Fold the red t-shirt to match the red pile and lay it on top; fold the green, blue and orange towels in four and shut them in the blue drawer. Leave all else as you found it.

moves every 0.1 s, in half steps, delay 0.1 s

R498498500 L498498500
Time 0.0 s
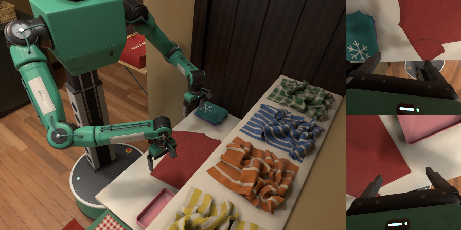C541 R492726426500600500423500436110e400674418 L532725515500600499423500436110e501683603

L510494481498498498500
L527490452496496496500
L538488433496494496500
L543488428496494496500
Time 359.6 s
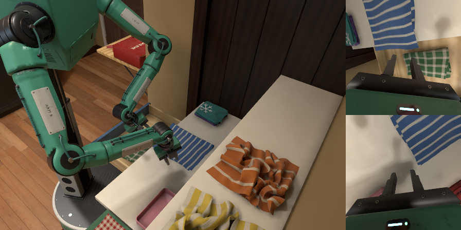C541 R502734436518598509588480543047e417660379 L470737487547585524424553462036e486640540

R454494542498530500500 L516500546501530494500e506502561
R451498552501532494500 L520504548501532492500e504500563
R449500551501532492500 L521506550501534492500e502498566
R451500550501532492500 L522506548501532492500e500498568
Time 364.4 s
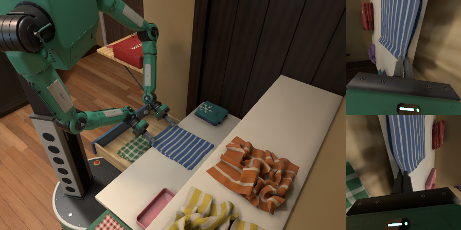C541 R479756484572550451541413471003e398680445 L505756516565550443462587533003e467649596

hold
hold
R499472494509500513500 L501474494509500509500
R501446488516500524500e478510438 L501446488516500518500e538444528
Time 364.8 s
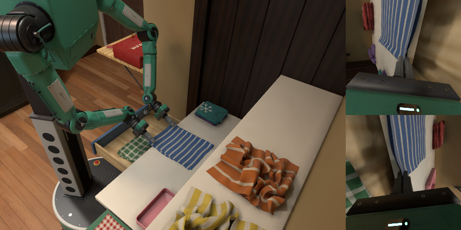C541 R479754484569554452544416470003e396680442 L505754516564553444460585535003e468647598

R500432482518498526500 L501432484518500522500e552430521
R498432482518498524500 L498432482518500522500e555428509
R493434485516500524500 L496432484518500520500
R491434487514502523500 L491434487516500520500e544434500
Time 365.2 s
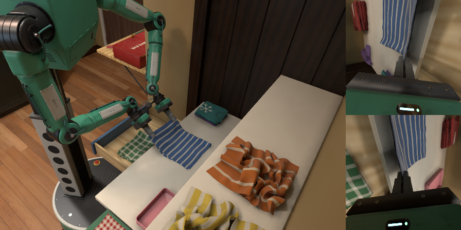C541 R479738480556574462561432458003e391681430 L505737512553571453447571546003e479631601

R487432485516500522500 L487432487516500518500e536438501
R484430482516500522500 L483430484514500517500e532442501
R482430480514500521500 L482428480514500517500e530444497
R480430480512500519500 L480428480515500515500e527450494
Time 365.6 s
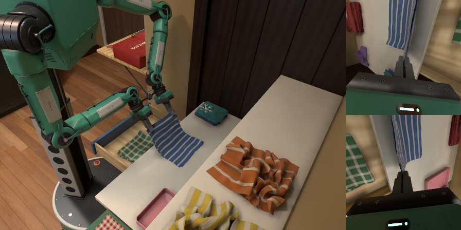C541 R476724477544585471570447452003e388681426 L502724510544581461439559553003e486619601

R478436480512500519500 L478434480513500513500e523458492
R478440482512500519500 L476440482513500513500e526458484
R477448484510502517500 L477448484513500513500
R475454486510502517500 L477452484511500513500
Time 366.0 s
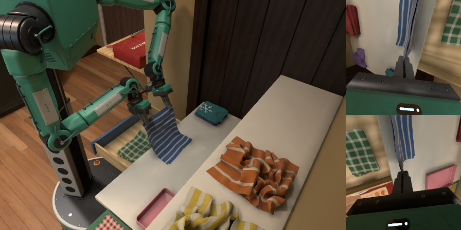C541 R471711474532592479576461448003e387681424 L497711506536588469434548558003e491609599

R469458493510500517500 L469458491511500513500
R460462500511500515500 L458462500511500513500
R451466509509500515500 L449464507511500513500
R442468515509500515500 L445466513511500511500e497494510
